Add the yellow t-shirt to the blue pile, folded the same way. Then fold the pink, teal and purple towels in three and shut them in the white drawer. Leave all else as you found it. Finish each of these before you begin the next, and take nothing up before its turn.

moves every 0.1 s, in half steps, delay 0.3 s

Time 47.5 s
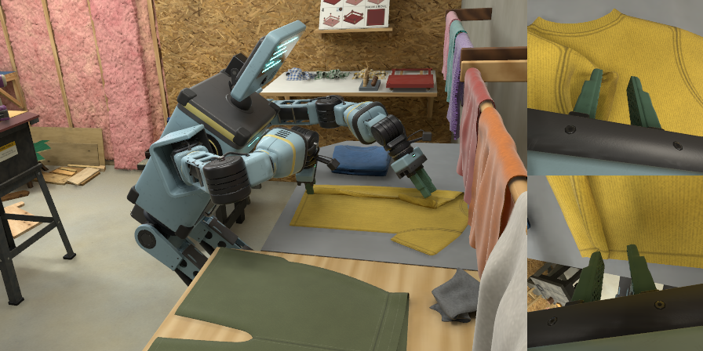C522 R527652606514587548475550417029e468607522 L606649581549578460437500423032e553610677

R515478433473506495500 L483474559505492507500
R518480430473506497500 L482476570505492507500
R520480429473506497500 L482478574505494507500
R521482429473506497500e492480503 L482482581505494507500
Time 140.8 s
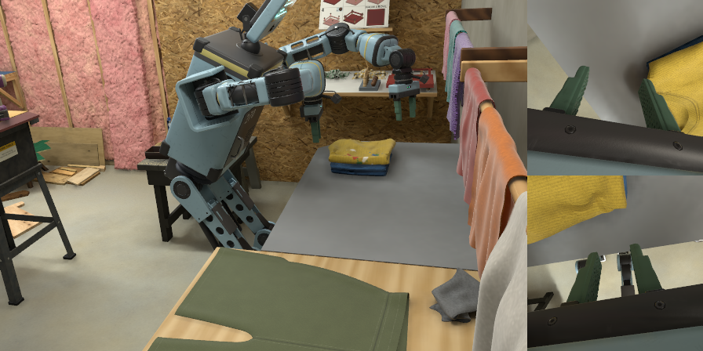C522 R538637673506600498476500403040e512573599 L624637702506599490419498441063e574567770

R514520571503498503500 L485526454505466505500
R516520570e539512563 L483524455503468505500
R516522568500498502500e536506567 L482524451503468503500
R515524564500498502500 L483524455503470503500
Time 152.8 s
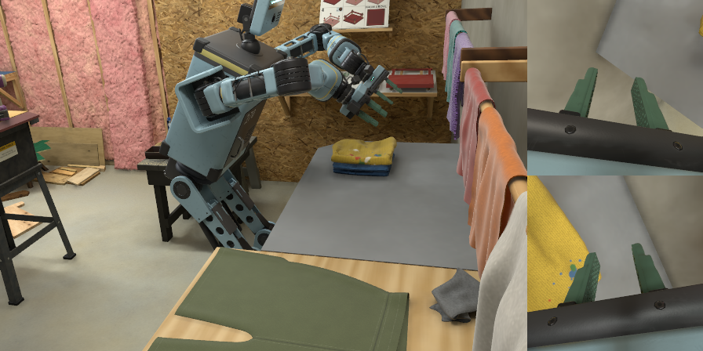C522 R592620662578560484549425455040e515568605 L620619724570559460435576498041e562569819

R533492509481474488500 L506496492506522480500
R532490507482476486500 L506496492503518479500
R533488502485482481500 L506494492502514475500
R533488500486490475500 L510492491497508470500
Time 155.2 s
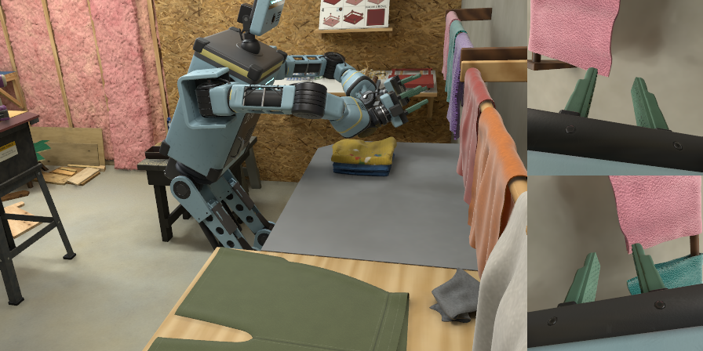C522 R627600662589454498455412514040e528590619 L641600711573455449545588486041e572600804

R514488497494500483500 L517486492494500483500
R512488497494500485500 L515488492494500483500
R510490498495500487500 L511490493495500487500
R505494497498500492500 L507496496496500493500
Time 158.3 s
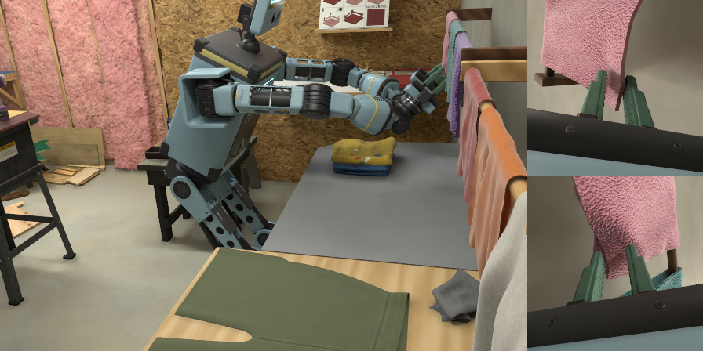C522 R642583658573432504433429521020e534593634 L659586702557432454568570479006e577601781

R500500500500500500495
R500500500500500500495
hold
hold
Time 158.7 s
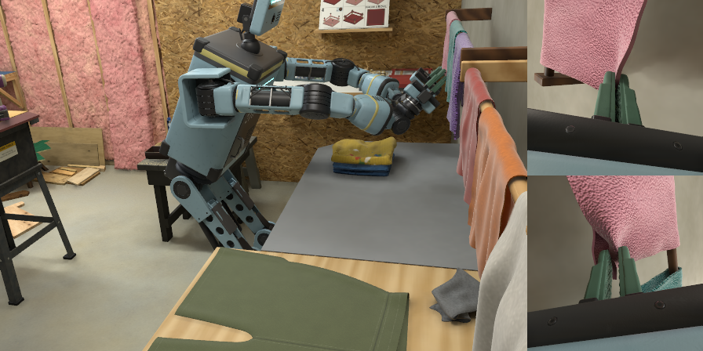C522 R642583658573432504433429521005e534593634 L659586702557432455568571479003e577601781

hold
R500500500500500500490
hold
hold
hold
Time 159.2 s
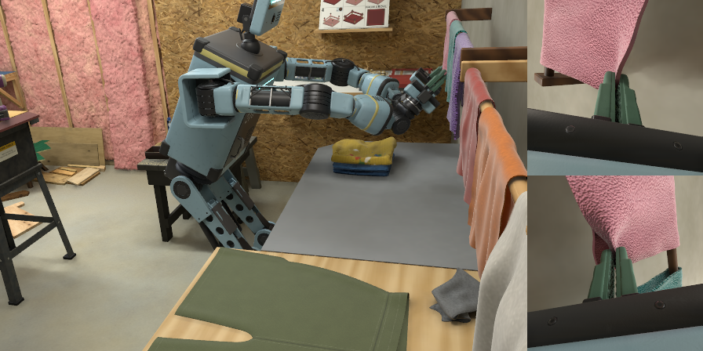C522 R642583658573432504433429521005e534593634 L659586702557432455568571479003e577601781

hold
R490498502501500504500 L489496505501500504500e499486521
R477494507502500510500 L476490510502500510500
R469488507503500514500 L464482513503500514500
R465488510503500514500 L460480513503500514500
R463486511504500516500 L458480514506500515500
R462484511504500518500e478454460 L457478516506500517500
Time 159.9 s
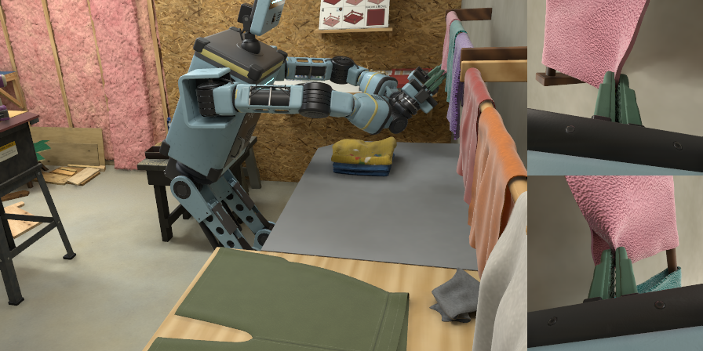C522 R638582659577436502437425520004e532588627 L654584704562436454563575480003e576598789

R458480512507500519500 L453474517506500517500
R454480515507500519500 L450474516507502519500e482466554
R452478515505500521500 L451470518505500521500e479460552
R452474513506500525500 L451468518506500525500e477458551
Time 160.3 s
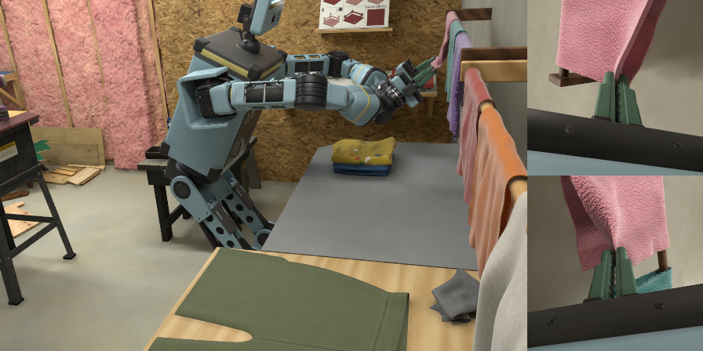C522 R631579661583445501446418518004e527579618 L646580707568445452555582483003e573593802

R452470513509500529500 L448468516509500529500e475454549
R450466514511500530500 L446462517509500531500e473446543
R448464516512500532500e479468489 L448462516510500533500e470442538
R446460517510500533500e461430491 L448460516510500533500e468438532
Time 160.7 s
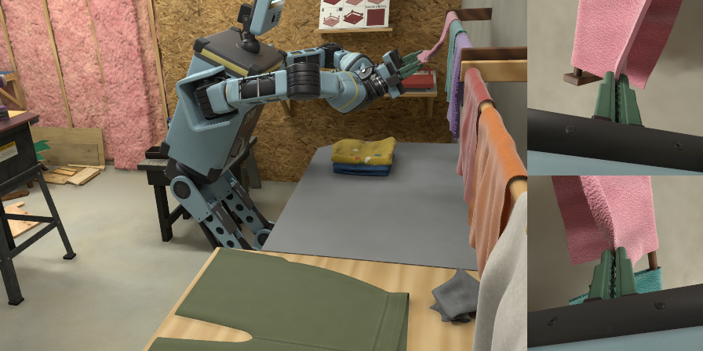C522 R620573665592460498461409513004e520569611 L635573711576460449540591487003e568584813

R446462515510500535500 L448462514510500535500
R446458517510500535500 L446462517510500535500
R446466517510502535500 L446466517510500535500
R446468517510502535500e465454500 L448468514510500535500
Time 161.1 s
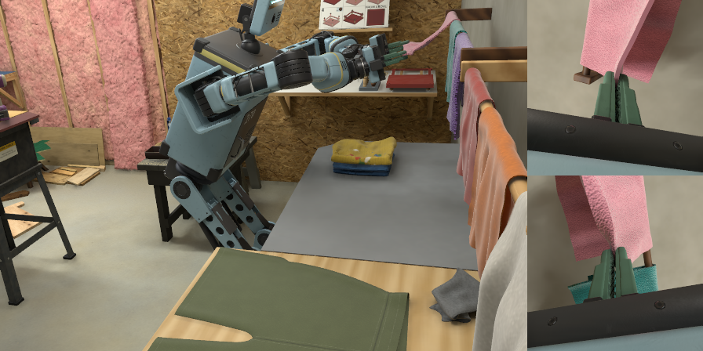C522 R609565668598482496482402506004e512555608 L624565715583482447518598494003e562571820

R448474516510500535500e476478493 L448474514510500535500e478468511
R448476516512500532500e490496492 L448478516510500535500e487486507
R450480516512500532500e497500497 L450482516508500533500e492490502
R452482515510500533500e499496502 L452480513507500531500e495486497
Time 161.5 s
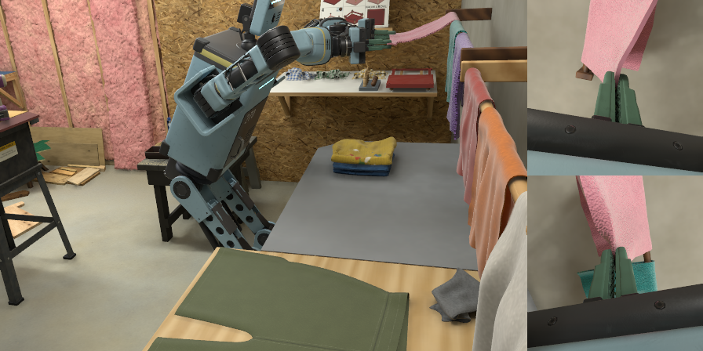C522 R596557673599511496511401497004e505546607 L610557719584510447490599503003e555562824

R454484515509500531500e496490507 L452484513509500531500e498486492
R454486515509502529500e500490510 L454486513509500531500e502486489
R456486514508502527500e507496511 L458486512509500529500e504488489
R460488513508500525500e505494511 L462488511508502525500e507490486
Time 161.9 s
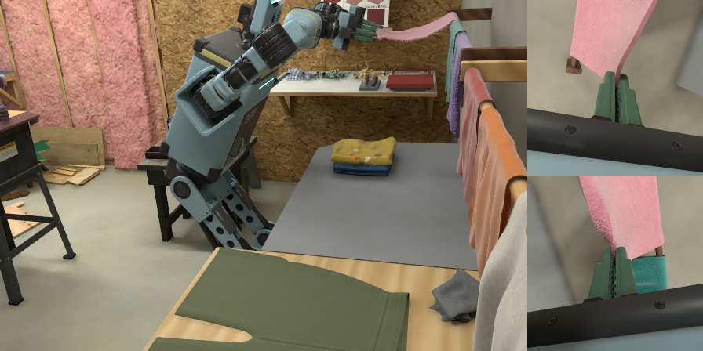C522 R585553676594533498533406490004e504545607 L599553722579532448468594510003e554559824

R466492512507500523500 L463492511507502523500e509496486
R467490510507500521500 L465492510507500523500e511496485
R469494509505500519500 L469494509507500519500e508494484
R473494508504500516500 L475494508504500516500e507494484
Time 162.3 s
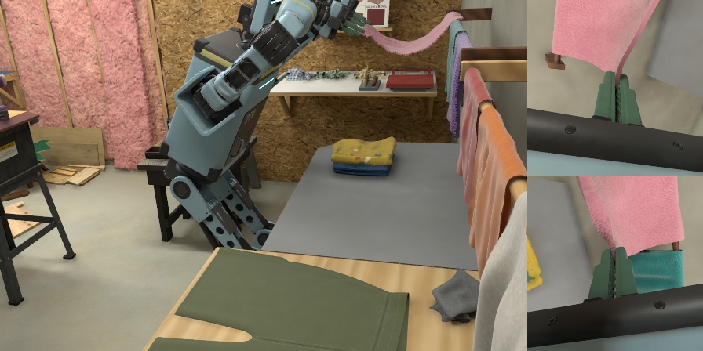C522 R577550679588548500548413485004e504543609 L591550724572548450453587515003e555557821

R485498506502500510500 L486498503502500510500
L496500501
hold
L500500500500498502500
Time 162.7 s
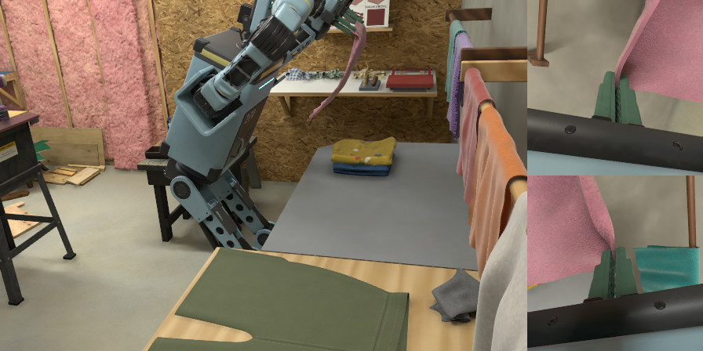C522 R571549681581559501558421483004e504541611 L585549726565558452442580518003e557557819

hold
hold
hold
R500500500500500502500
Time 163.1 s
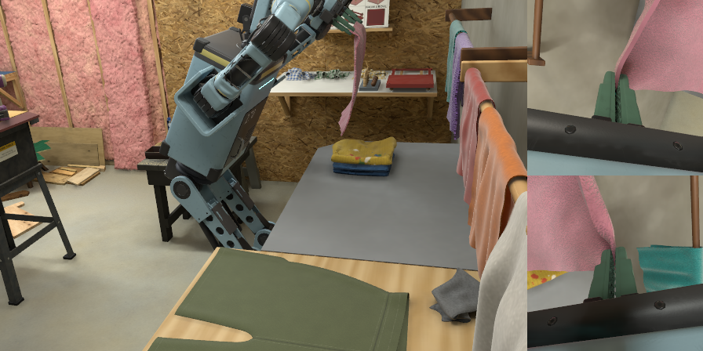C522 R571549681580559502559421482004e504541611 L585549726565559453441579518003e557556818

hold
hold
R505498486 L506500488
R511498475500500498500 L511498475500500498500
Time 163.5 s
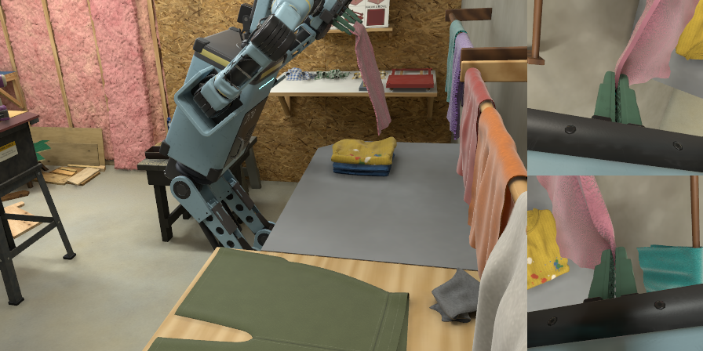C522 R571549681580560502559421482004e504541611 L585549726565559453441579518003e557556818

R516498463 L516498463
R517500459501500498500 L517498459500500498500
R518498455501500498500 L519496457499500496500
R520496452499502496500 L520496452499502494500
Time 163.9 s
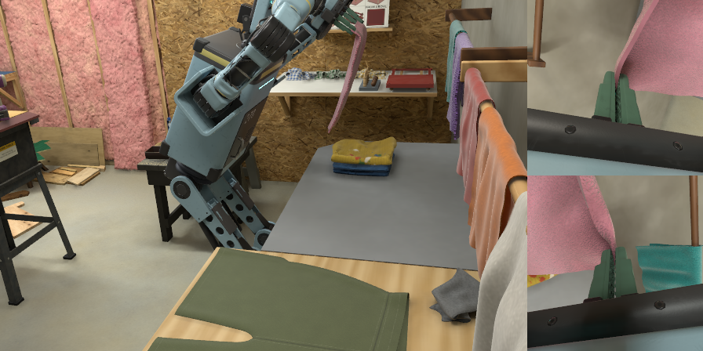C522 R572549677581559501558421483004e503543608 L587549723566559452442579518003e559555814

R521496448499502496500 L521496450
R523496447499500496500 L523498449497500497500
R522496446499500496500e481516472 L523496447497500497500
R523498447499500496500 L522496446499500496500
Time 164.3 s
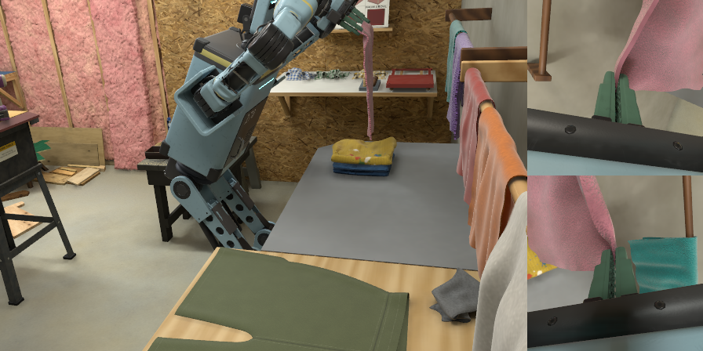C522 R576548667582557501556419482004e501547602 L591548713567557452444581518003e562553806

R521496448499500496500 L521496448499500496500
R521496450499500496500 L522496452499500494500
R520496454499500496500 L521496456e504490464
R517498459 L517498459499500496500
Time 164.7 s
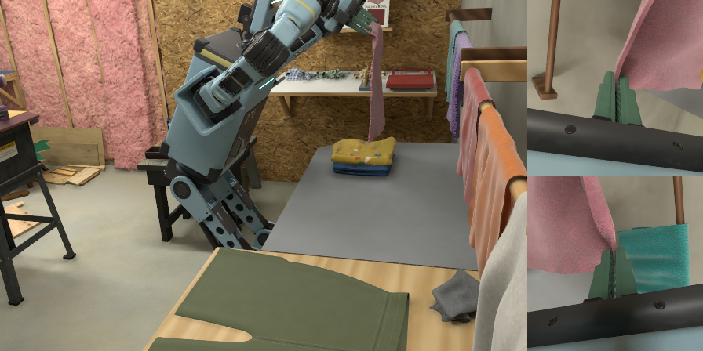C522 R581547655584555501554417483004e497551597 L596547702568554451446583517003e565552796

R514498464499500496500 L515496466
R512496471 L512498471
R508498484 L507498484500500498500
hold
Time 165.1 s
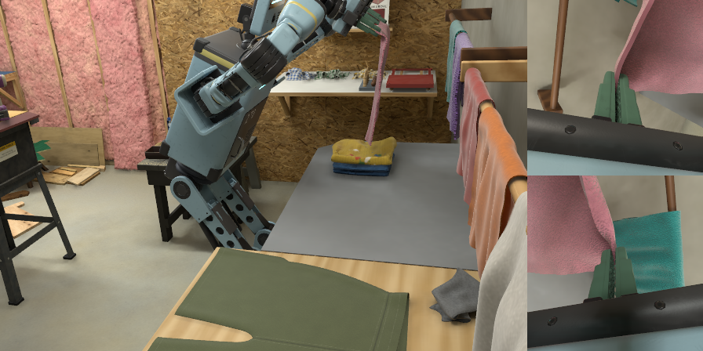C522 R585547646585553500552416484004e495555593 L600547692570552451449584517003e566550788

hold
hold
hold
hold
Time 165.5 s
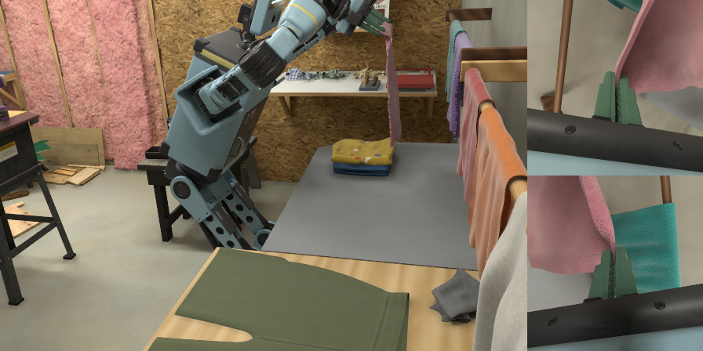C522 R587547643586552500551416484004e495555592 L601546689570551451450585517003e566550787

B500497500
L500500500 B500492500
B500486500
B500482499
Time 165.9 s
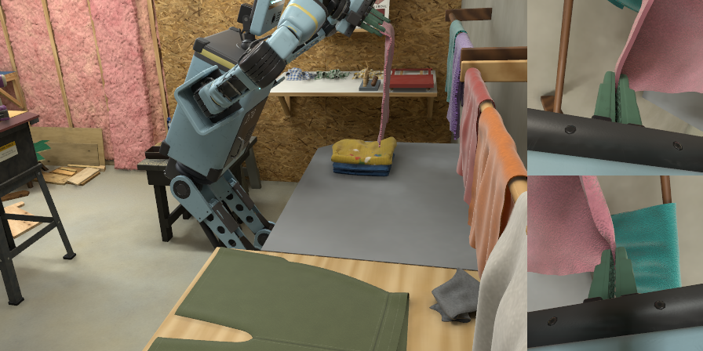C522 R587547643586552500551416484004e495555592 L601546689570551451450585516003e566550786

B500478499
B500474499
B500470499
B500468499
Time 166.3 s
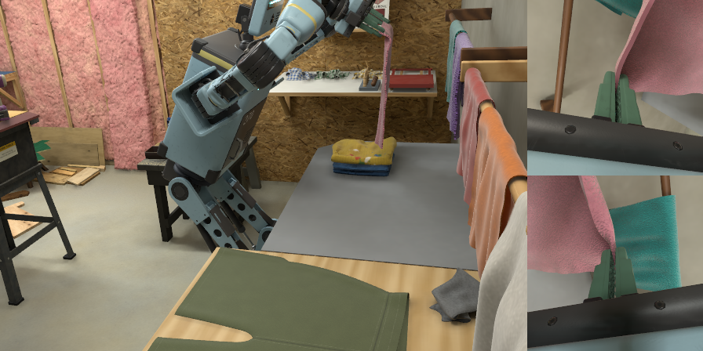C522 R584547635586552500551416484004e492555585 L598546681570551451450585517003e564550779

B500466499
B500464499
B500463499
B500463499
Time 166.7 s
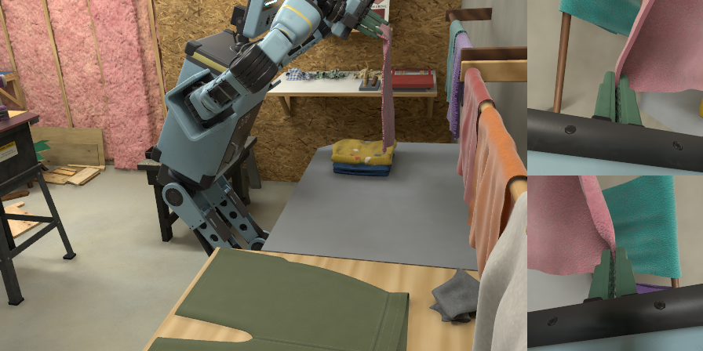C522 R579547622586552500551416484004e487555572 L594546668570551450450585517003e559550766

B500463499
B500464499
B500465499
B500468499
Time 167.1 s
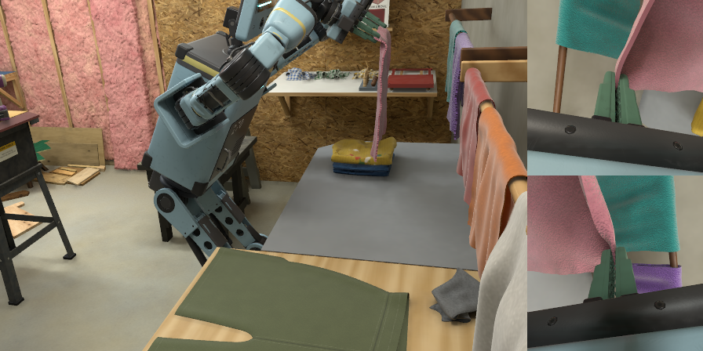C522 R574547606586552499551416483004e482555557 L588546652570551450450585517003e554550750

B500471499
B500474499
B500478499
B500483499
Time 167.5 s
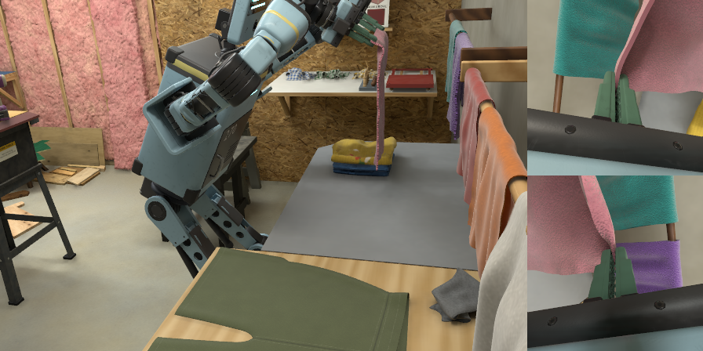C522 R568547592586552499551416483004e477555543 L583546638570551450450585517003e550550736

B500487499
B500491500
hold
hold
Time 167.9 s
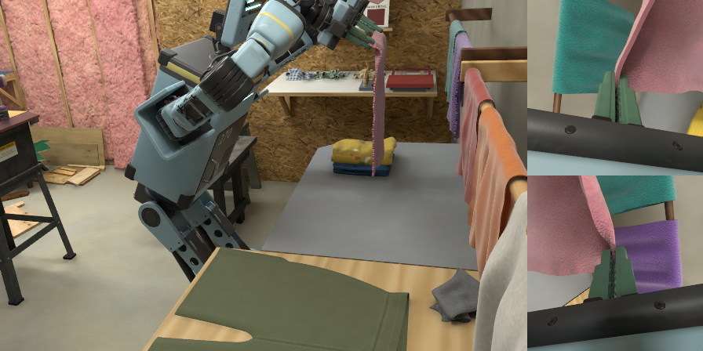C522 R566547584586552499551416483004e473555536 L581546630570551450450585517003e547550729

hold
hold
hold
hold
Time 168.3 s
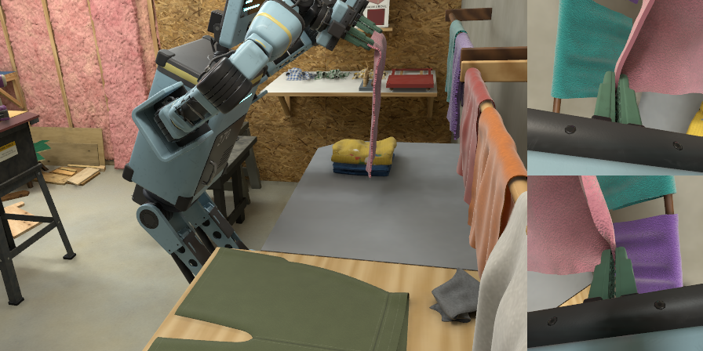C522 R565547584586552499551416483004e473555535 L581546630570551450450585517003e547550728

hold
hold
hold
E499502
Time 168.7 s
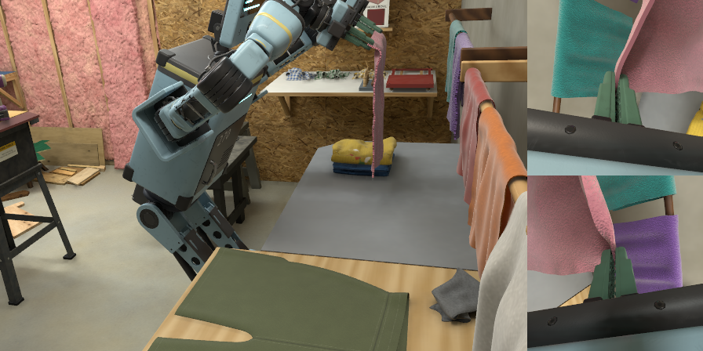C522 R565547584586552499551416483004e473555535 L580546630570551450450585517003e547550728

E495518
E488545
E481570
E479578
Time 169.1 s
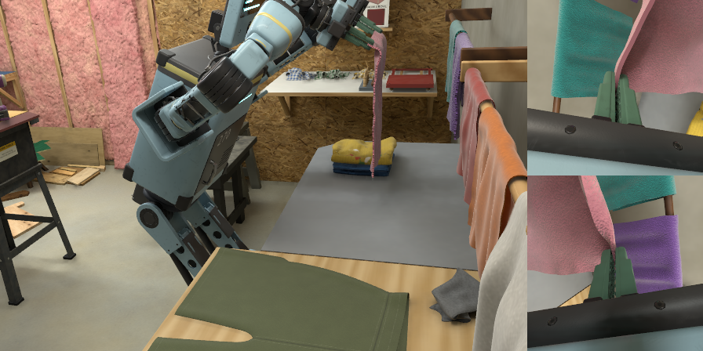C522 R565547584586552499551416483004e473555535 L581546630570551450450585517003e547550728

E483563
hold
hold
hold
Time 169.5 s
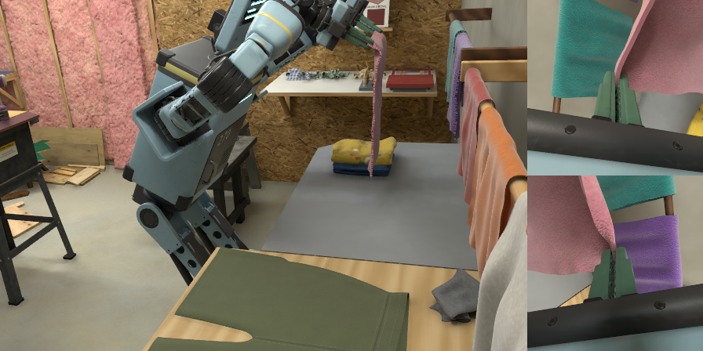C522 R565547584586552499551416483004e473555535 L581546630570551450450585517003e547550728

hold
hold
hold
hold
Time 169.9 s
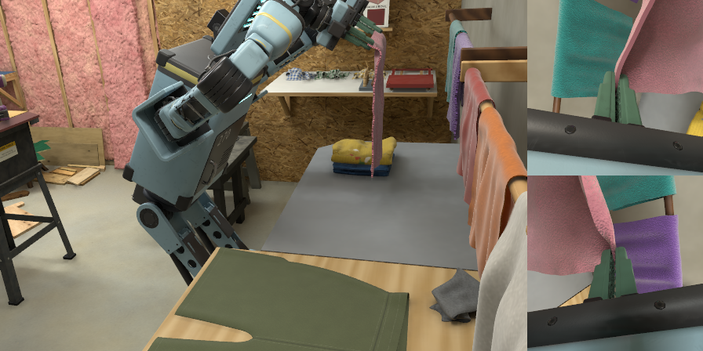C522 R565547584586552499551416483004e473555535 L581546630570551450450585517003e547550728

hold
hold
hold
hold
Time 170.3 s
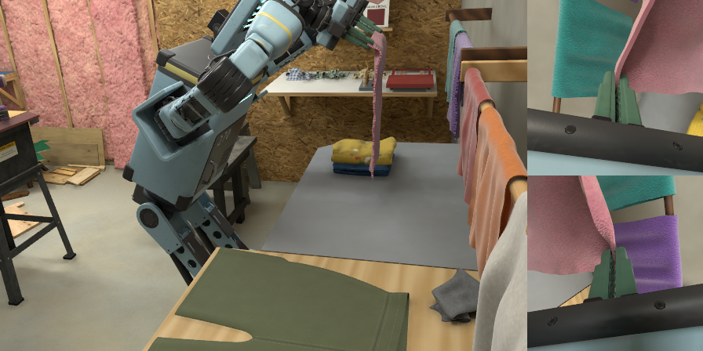C522 R565547584586552499551416483004e473555535 L581546630570551450450585517003e547550728

hold
hold
hold
hold
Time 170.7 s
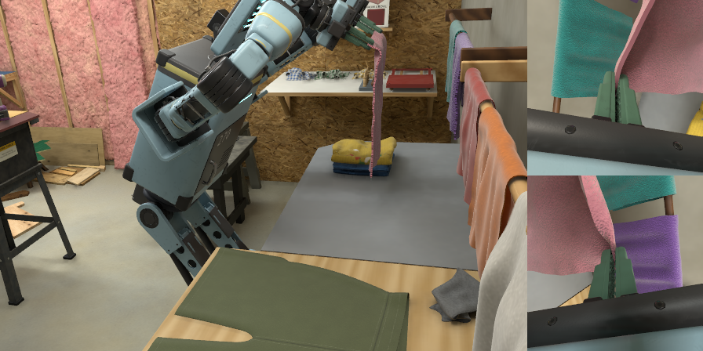C522 R565547584586552499551416483004e473555535 L581546630570551450450585517003e547550728

hold
hold
hold
hold
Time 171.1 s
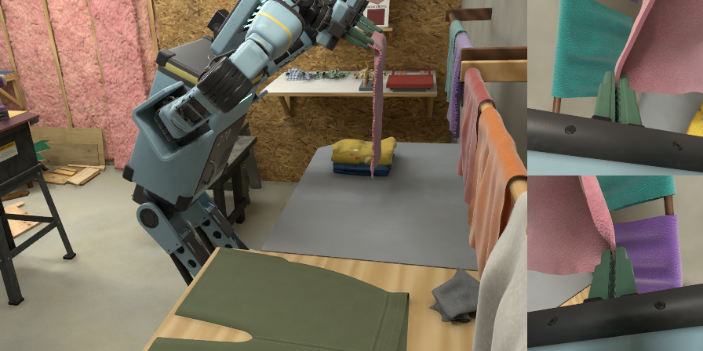C522 R565547584586552499551416483004e473555535 L581546630570551450450585517003e547550728

hold
hold
hold
hold
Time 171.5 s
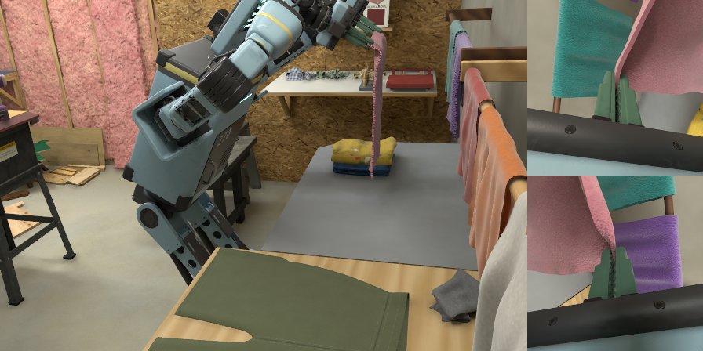C522 R565547584586552499551416483004e473555535 L581546630570551450450585517003e547550728

R513512500501500502500 L513512500501500502500
R527524499501500504500 L525524499501498504500
R533532499500500506500 L533532499502498506500
R532532499501502508500 L531534497503498508500
R528536501503502508500 L527538499505498507500
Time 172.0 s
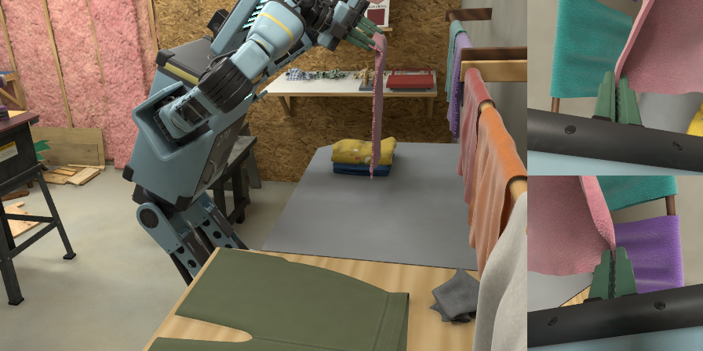C522 R568549583585553499552416483004e475556535 L583549630569553450448584517003e548551728

R526538501503500508500 L524538502505498507500
R522542501501500508500 L520542501503498509500
R518542502501502510500 L516544503503498509500
R511546502501502510500 L512546504503498509500
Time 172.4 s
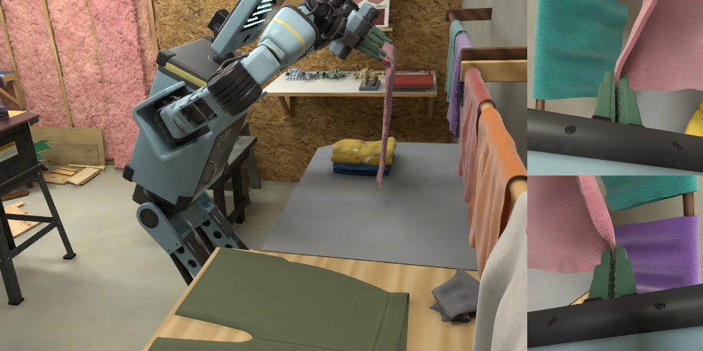C522 R574557584582558499557420482004e479559537 L589557630567557453444581519003e550555727

R505548502502500512500e506510500 L508546504504498511500e504512501
R499550503502500512500e501510497 L499550503505498513500e504510501
R489550504505500513500 L489550504505498513500
R475552507505500513500 L476554509505498513500
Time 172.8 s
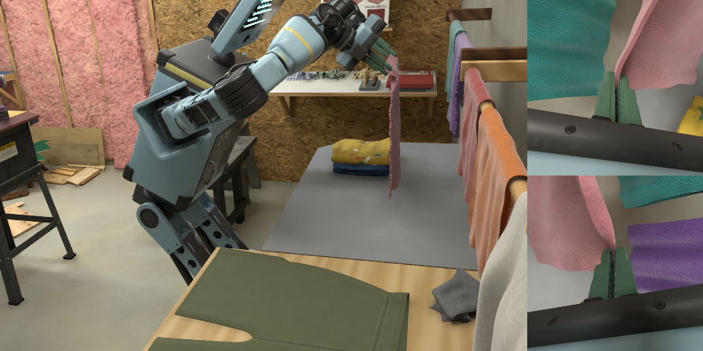C522 R577567584577564499562424481004e482562538 L592567630563563455438576520003e552559727

R464552511505500513500 L464554511505500513500
R456552514504500516500 L456552514505500515500
R456550514504500518500 L456548514506500517500
R454548514507500519500 L454548514506500517500
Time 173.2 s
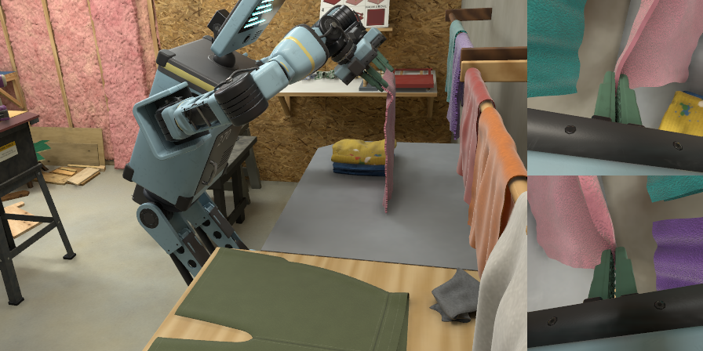C522 R573578585571570501569431478004e481565535 L587578632558570458431569522003e553562728

R452548515507500519500 L452550513506500517500e500506513
R450548516504500518500 L450546514505500520500
R450546514504500518500e488506490 L450544516505500520500
R450548514507500519500e488508490 L450548516507502519500
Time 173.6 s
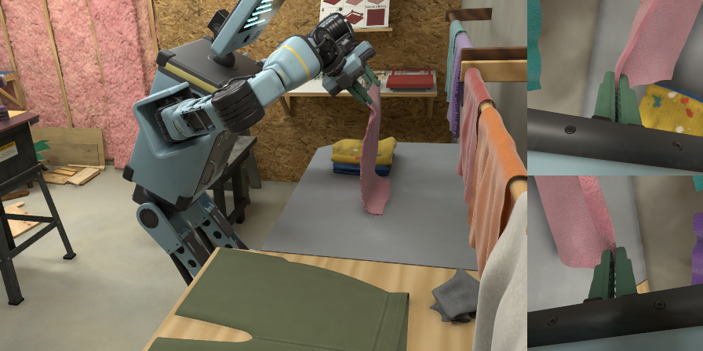C522 R561590589561579505578442475004e479569533 L576590635548579462423558524003e553565731

R450546516507500519500 L450548514506502517500
R450548516505500520500 L452548513506500517500
R452548515505500520500 L452546515505500520500
R454548514507500519500 L452548515505500520500
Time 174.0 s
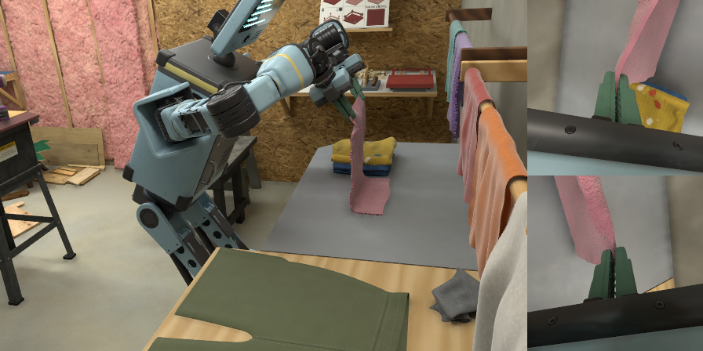C522 R550600592550586508584453473004e477571530 L565600639537586465416547527003e554568733

R454548514507500519500 L454546514506500517500
R454546514504500518500 L454546514507500519500
R454544514504500518500 L456544514507500519500
R456544514506500517500e494512494 L456544514506500517500e503512508
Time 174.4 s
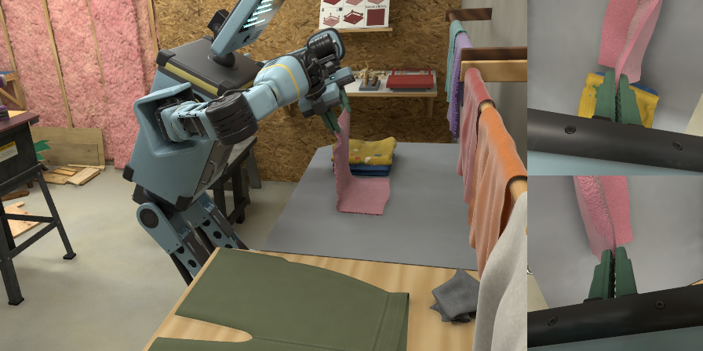C522 R542609595540591511589465472004e475575529 L556609642527591468411536528003e555572734

R458542513506500517500 L458544513505500515500
R458540513505500515500 L460542512504500516500
R460540512505500515500 L460540512504500516500
R464538511505500515500 L462538512505500515500
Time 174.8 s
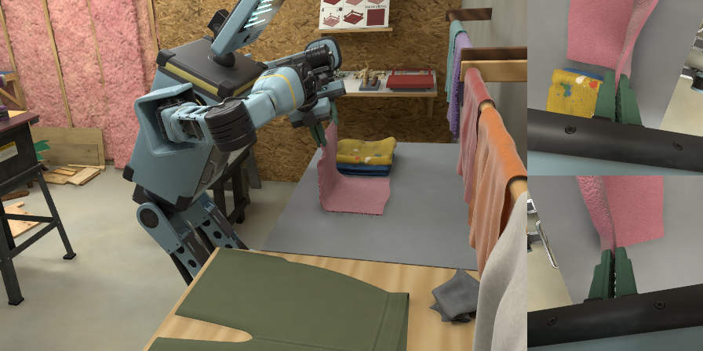C522 R532618598529595514593476471004e474578527 L547618645516595472407524529003e555576735

R464536511503500514500 L464536511505500515500
R465532510503500514500 L465534510505502513500
R468532511505500513500 L468532511505500513500
R472530510504500511500 L472530510502500512500
